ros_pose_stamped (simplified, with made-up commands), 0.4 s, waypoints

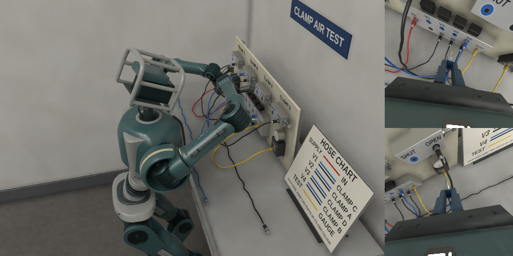R 468 69 283, 50 -12 -86, -23 -97 0, 14. L 475 340 227, 49 11 -86, 21 -98 0, 13. Base. Camera -59 -1251 1228, 16 80 -58, 97 -23 -4
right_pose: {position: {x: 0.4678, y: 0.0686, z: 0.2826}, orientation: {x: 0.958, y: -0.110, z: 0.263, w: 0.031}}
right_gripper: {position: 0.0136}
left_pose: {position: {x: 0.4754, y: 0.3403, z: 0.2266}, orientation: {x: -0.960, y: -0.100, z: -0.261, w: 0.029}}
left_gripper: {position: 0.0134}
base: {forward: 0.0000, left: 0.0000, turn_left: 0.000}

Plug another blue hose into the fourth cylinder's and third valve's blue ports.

right_pose: {position: {x: 0.5068, y: 0.1275, z: 0.2769}, orientation: {x: 0.964, y: -0.005, z: 0.266, w: 0.002}}
right_gripper: {position: 0.0005}
left_pose: {position: {x: 0.5111, y: 0.3460, z: 0.1703}, orientation: {x: -0.965, y: -0.003, z: -0.263, w: 0.000}}
left_gripper: {position: 0.0002}
base: {forward: -0.0002, left: 0.0000, turn_left: 0.000}
